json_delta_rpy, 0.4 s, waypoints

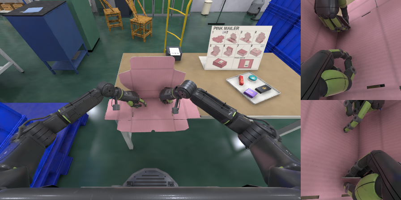R 524 -102 821, 24 -21 -95, 44 89 -9, 0, tips 16 43 122, 21 56 124, 4 56 125, -12 56 121, -27 56 109. L 498 91 806, 1 -5 -100, -38 93 -6, 0, tips 33 -78 95, 29 -110 121, 6 -40 64, -10 -38 58, -22 -38 54. Base. Head 0 52. Camera 95 -1 1394, 62 0 -79, 0 -100 0

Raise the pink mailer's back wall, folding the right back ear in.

{"right": {"position": {"x": -1.1, "y": 0.2, "z": -23.8}, "rotation": {"roll": -2.6, "pitch": 1.3, "yaw": -0.7}, "thumb": {"thumb_x": -0.2, "thumb_y": 5.3, "thumb_z": -1.9}, "index": {"index_x": 0.0, "index_y": -3.9, "index_z": -1.6}, "middle": {"middle_x": 0.0, "middle_y": -0.5, "middle_z": -0.3}, "ring": {"ring_x": 0.0, "ring_y": -1.4, "ring_z": -0.7}, "little": {"little_x": -0.6, "little_y": -0.4, "little_z": -0.1}}, "left": {"position": {"x": -3.5, "y": 5.1, "z": -10.1}, "rotation": {"roll": 2.7, "pitch": 1.0, "yaw": -0.1}, "thumb": {"thumb_x": 0.0, "thumb_y": -0.2, "thumb_z": 0.6}, "index": {"index_x": -2.0, "index_y": 18.0, "index_z": 5.0}, "middle": {"middle_x": -0.4, "middle_y": 0.2, "middle_z": 0.8}, "ring": {"ring_x": 0.0, "ring_y": -0.1, "ring_z": -0.1}, "little": {"little_x": 0.2, "little_y": 0.0, "little_z": -0.1}}, "base": {"forward": 0.0, "left": 0.1, "turn_left": 0.0}, "head": {"pan": 0.1, "tilt": 0.0}}
